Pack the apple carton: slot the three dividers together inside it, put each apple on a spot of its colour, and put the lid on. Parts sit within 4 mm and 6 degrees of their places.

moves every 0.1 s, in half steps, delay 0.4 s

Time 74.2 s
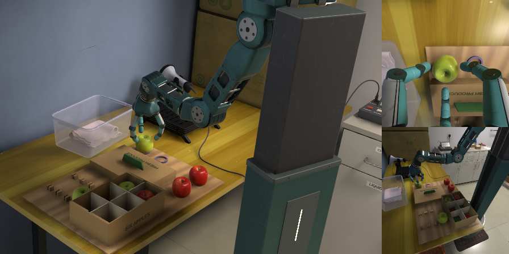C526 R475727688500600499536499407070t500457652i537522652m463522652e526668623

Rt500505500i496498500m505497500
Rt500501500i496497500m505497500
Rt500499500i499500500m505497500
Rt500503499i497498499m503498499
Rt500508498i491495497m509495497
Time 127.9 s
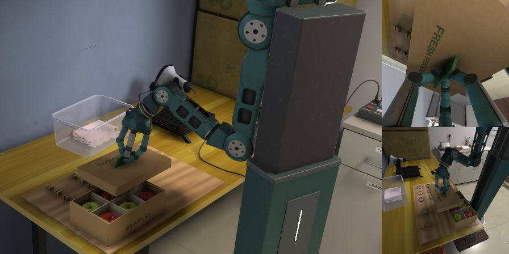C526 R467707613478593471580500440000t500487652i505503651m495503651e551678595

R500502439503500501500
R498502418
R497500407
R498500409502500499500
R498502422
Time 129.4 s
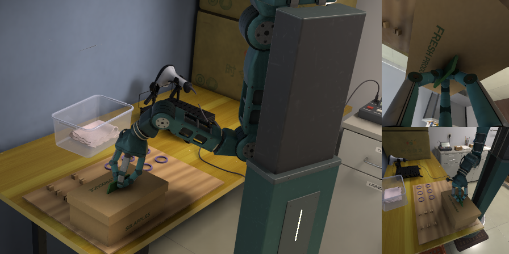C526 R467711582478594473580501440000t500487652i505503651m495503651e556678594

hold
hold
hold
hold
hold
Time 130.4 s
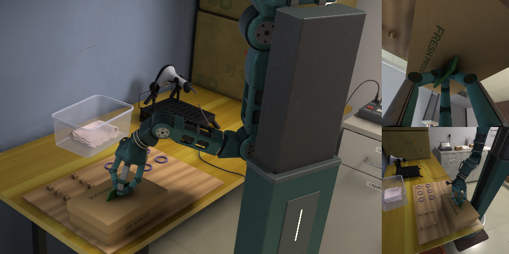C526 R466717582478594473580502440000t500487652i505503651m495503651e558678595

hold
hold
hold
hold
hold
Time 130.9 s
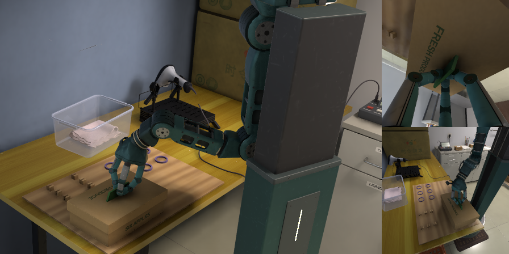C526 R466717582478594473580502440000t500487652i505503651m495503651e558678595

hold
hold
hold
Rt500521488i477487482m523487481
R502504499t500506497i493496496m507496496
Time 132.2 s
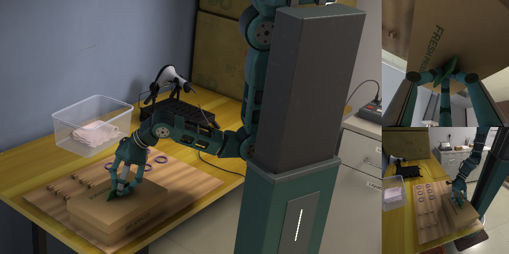C526 R467717582478594473580502440006t500484653i508504651m492504652e558678595

R514420502t500495500i508504500m492504500
R524412503t500490500i511506500m489507500
R529416503t500485500i515509500m485509500
R527428504
R520450503t500494500
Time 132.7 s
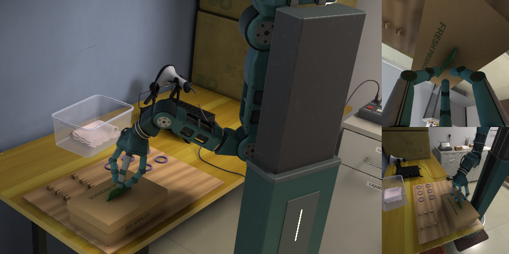C526 R468707582478594473580502440025t500477652i517510652m483510652e556678594

R513470503
hold
R502498499
hold
hold
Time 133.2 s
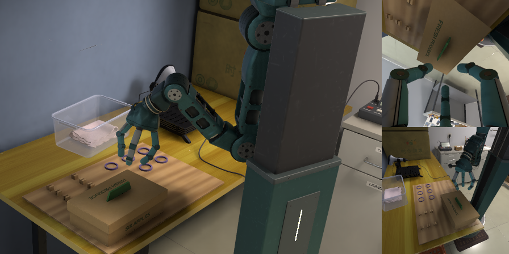C526 R474688583478594473580502440059t500462653i532519652m468519652e552678594

hold
hold
hold
hold
hold
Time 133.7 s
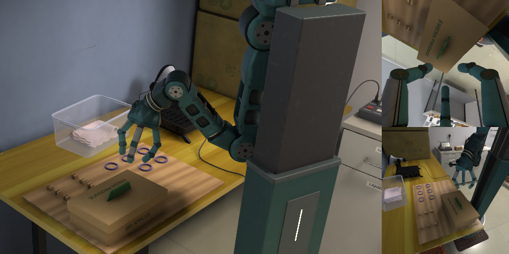C526 R474687583478594473580502440059t500462653i533519652m467519652e551678594

hold
hold
hold
hold
hold
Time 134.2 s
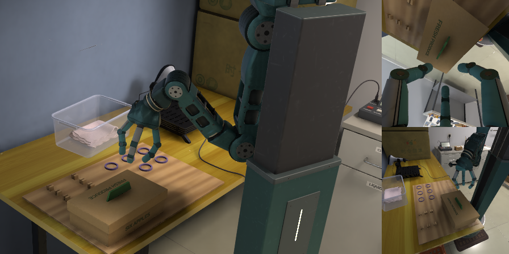C526 R474687583478594473580502440059t500462653i533519652m467519652e551678594

done
